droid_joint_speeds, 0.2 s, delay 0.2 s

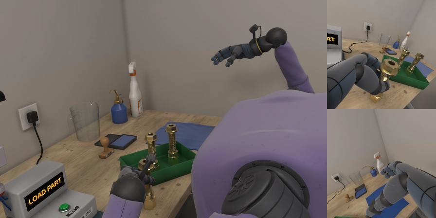R joints -20 68 96 134 93 -91 92, 334 -440 318, 63 57 -53, 67 -74 -1, 83, tips 17 -11 104, 26 92 107, 7 92 107. L joints 57 51 -54 137 53 -46 89, 414 47 94, -17 -82 -54, -98 21 -1, 21, tips 17 -22 106, 26 -59 107, 7 -59 107. Torso joints 272. Camera 39 660 532, 42 -85 -32, -90 -43 -6

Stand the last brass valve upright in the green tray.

[0.00, 0.00, 0.00, 0.00, 0.00, 0.00, 0.00, 0.00, 0.000, 0.000, 0.000, 0.000, 0.000, 0.000, 0.000, 0.000, 0.000, 0.00, 0.00, 0.00, 0.00, 0.00, 0.00, 0.00, 0.98, 0.011, -0.102, -0.047, 0.000, 0.069, -0.036, 0.000, 0.041, -0.018, 0.000]
